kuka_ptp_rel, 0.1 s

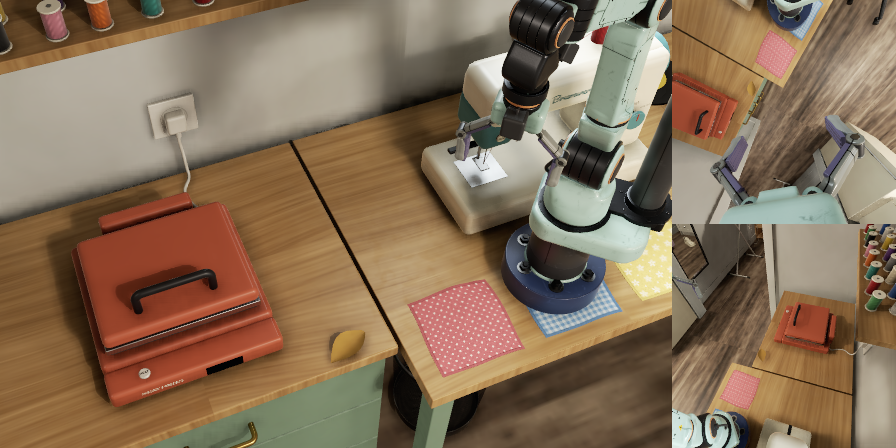R joints 12 -2 -7 77 -1 105 -19, 256 -93 477, 0 0 -100, 0 100 0, 92. Camera 913 -33 1143, -59 -24 -77, -38 92 0

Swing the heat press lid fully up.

; hold
